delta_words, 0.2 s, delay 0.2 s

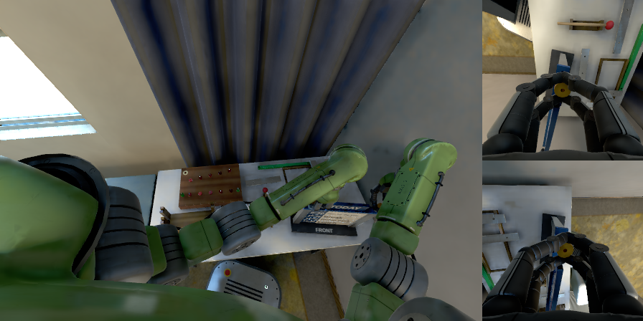R 477 644 232, 6 99 -16, 11 -16 -98, 0, tips 20 2 143, 18 8 148, -18 6 146, -18 -1 143. L 252 643 249, 0 100 0, -11 0 99, 0, tips 20 2 145, 18 -4 145, -18 -4 145, -18 3 146. Base. Camera 898, 0 84 54, 100 0 0

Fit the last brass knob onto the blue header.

R right 13 down 9 away 1 tipnear 1t499527479i500450455m500456461r500538467 L right 0 open 1t499480488i500529481m500529481r500470480 B500500500
